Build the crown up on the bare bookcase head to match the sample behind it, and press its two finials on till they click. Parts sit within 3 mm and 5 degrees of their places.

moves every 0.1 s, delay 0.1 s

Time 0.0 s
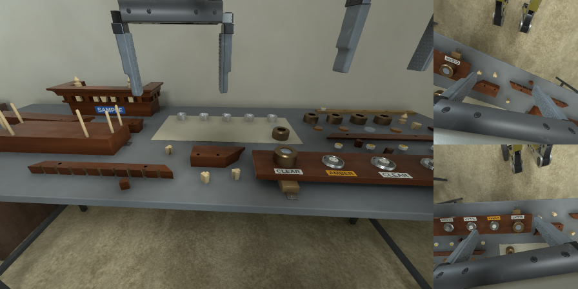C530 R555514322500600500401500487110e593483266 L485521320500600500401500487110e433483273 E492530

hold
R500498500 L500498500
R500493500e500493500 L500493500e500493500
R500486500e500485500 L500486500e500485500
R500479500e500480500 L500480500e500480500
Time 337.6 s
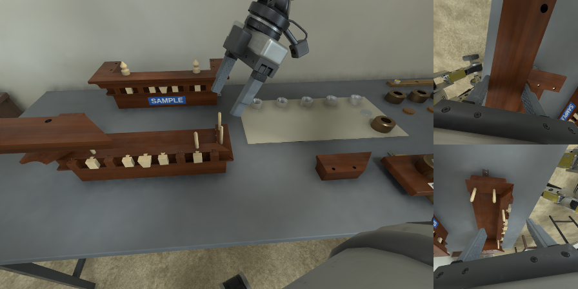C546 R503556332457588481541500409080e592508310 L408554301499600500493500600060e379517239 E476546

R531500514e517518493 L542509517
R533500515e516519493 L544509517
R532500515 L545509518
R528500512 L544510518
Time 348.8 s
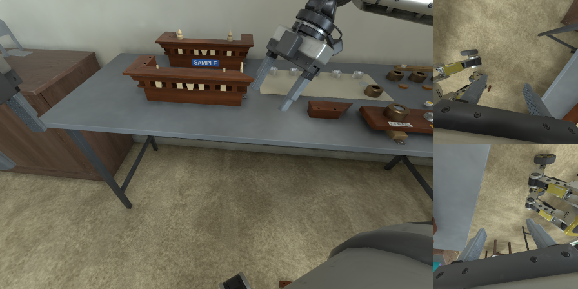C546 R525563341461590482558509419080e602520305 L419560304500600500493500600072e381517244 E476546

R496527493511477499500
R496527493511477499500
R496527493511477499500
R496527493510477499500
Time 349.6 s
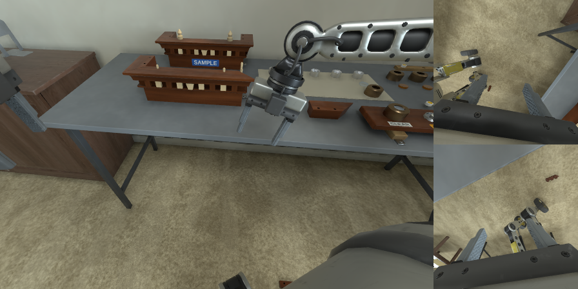C546 R522587335476596489596522482080e598524310 L419560304500600500493500600072e381517244 E476546

R496527493508476497500
R496526493507476497500
R496526493506476497500
R496527493506476497500
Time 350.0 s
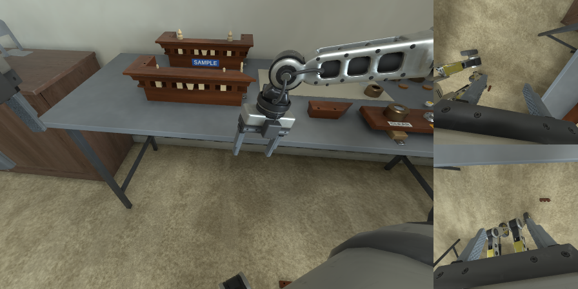C546 R520599331484598492596518521080e594525314 L419560304500600500493500600072e381517244 E476546

R496527493506476497500e487509511
R497527493506476497500e488510510
R496526493505476496500e486510511
R496526493504476496500e482508512
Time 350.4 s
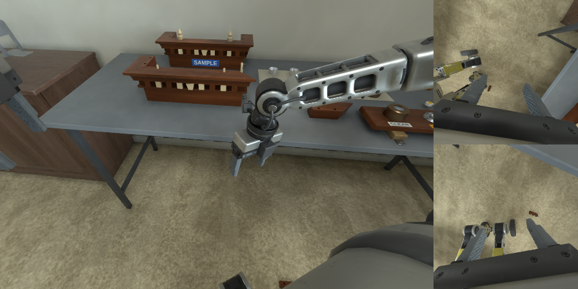C546 R518611328491600496582510556080e587529319 L419560304500600500493500600072e381517244 E476546

R497527493504476496500e482510511
R498530493503478496486e484517510
R500535492502482497500e486520507
R502540492502486498500e486521506
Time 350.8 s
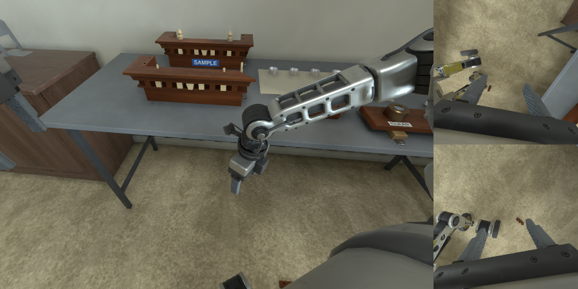C546 R517625325499600499558502581066e580536323 L419560304500600500493500600072e381518244 E476546

R504546491501490499500e492529502
R506550490500493500500e494533499
R507552490500494500500e492530499
R506552491501495500500
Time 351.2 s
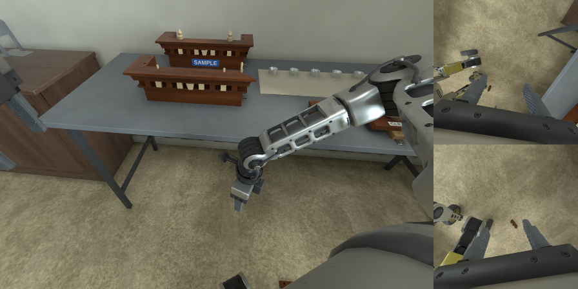C546 R519645321500600500545500589066e575549324 L419560304500600500493500600072e381517244 E476546

R507553491500495500500e492535494
R507552490500495501500
R509551490500495501500
R512550491501494500500
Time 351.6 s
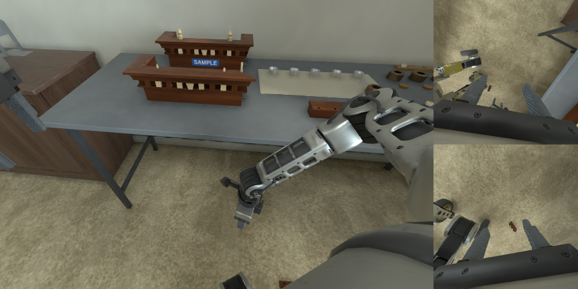C546 R522669317500600500538500593066e571563321 L419559304500600500493500600072e381517244 E476546

R518548491501494500500
R524544491500494500500
R531541492500494500500e505523483
R536539493500493500500
